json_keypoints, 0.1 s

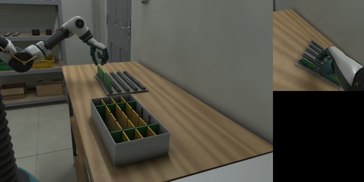R 611 -214 94, 0 0 -100, 90 -44 0, 14, tips 15 32 124, 24 61 125, 6 61 125, -10 40 66, -21 39 60. Base. Camera -80 -1157 375, 68 65 -35, 70 -72 2
{"arm": {"points": [611.8, -213.6, 214.0, 596.0, -206.3, 94.0, 626.9, -221.3, 93.9], "thumb": [14.6, 32.0, 124.3], "index": [23.6, 61.4, 125.3], "middle": [6.4, 61.4, 125.1], "ring": [-9.8, 40.5, 65.6], "little": [-21.0, 38.7, 59.6]}, "base": [0.0, 0.0, 0.000]}

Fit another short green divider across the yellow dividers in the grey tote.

{"arm": {"points": [614.3, -208.8, 213.1, 598.7, -200.8, 93.1, 629.8, -215.6, 93.1], "middle": [6.4, 61.7, 125.2], "ring": [-9.9, 40.5, 65.8], "little": [-20.6, 38.7, 59.5]}}
